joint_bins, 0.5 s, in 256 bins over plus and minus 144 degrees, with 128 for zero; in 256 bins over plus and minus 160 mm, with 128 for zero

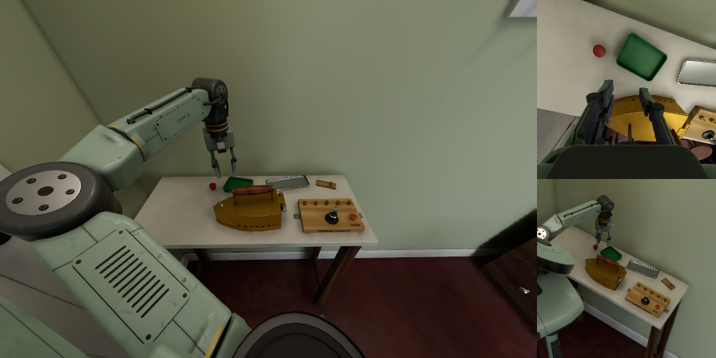R joints -87 112 85 87 -112 -95 -41, 637 349 138, 0 -1 -100, 62 -78 1, 42. Torso joints 603. Base. Camera 234 31 521, 70 28 -66, 37 -93 0

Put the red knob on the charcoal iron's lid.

130 125 135 119 131 132 115 88 129 128 128 128
